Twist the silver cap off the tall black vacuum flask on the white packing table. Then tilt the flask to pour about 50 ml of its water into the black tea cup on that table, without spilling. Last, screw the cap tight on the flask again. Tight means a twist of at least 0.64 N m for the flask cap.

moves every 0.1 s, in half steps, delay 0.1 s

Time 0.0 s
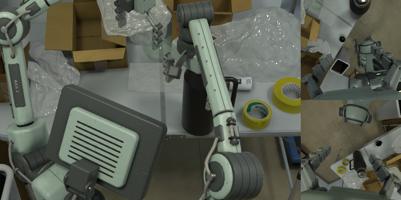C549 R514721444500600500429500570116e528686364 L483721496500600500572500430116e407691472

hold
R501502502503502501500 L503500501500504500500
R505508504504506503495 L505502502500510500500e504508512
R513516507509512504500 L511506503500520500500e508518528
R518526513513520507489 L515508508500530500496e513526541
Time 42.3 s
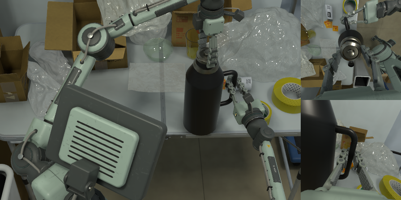C549 R557795523473500596596501527011e572789379 L532754512500600500508500400063e455722491

L504500498500596500500e505506502
L504500498500596500500
L504500498500596500500
L504502498500596500500e502504499
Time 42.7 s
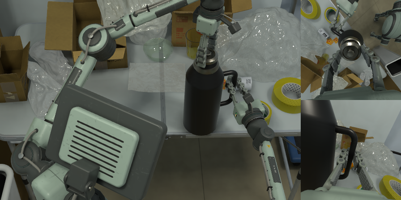C549 R557795523473500596596501527011e572789379 L532754513500600500439500421063e455724492

L503500496500594500500
L503500496500586500500
L503500496500574500500
R491502500499500498500 L501500497500558500500
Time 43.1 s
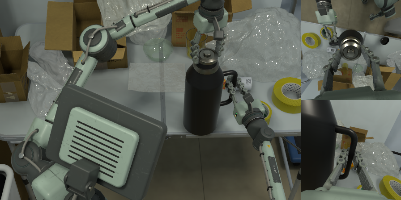C549 R557795523472499596596501528011e572789379 L532754513500600500404500473063e456725493

L501500497500546500500
L501500497500536500500e499498498
R491504500 L503500496500530500500
L503500496500530500500
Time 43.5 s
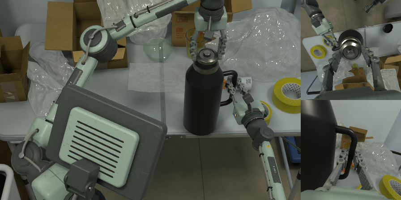C549 R557795522474500596596501526011e572789378 L532754513500600500400500498063e456725493

L501500497500528500500
L500500496500524500500
L500500496500518500500
L500500496500516500500
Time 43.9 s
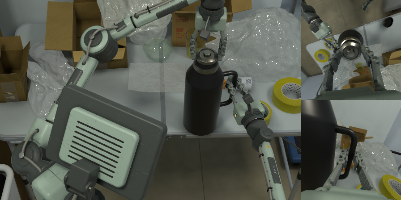C549 R557795522474500596596500526011e572789378 L532754513500600500400500509063e456725493

L500500496500518500500
L500500496500518500500
L500500496500516500500
L501500497500516500500
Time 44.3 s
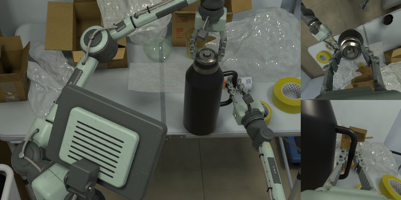C549 R557795522474500596596500526011e572789378 L532754513500600500401500515063e456726493

L501500497500516500500
L502500495500516500500
L502500495500518500500
L502500495500518500500
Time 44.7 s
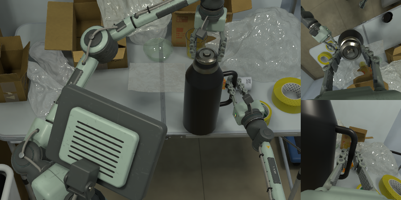C549 R557795522474500596596500526011e572789378 L532754513500600500402500520063e456726493

L501500493500518500500
R500498500500500500500 L500500500500500500500
hold
hold
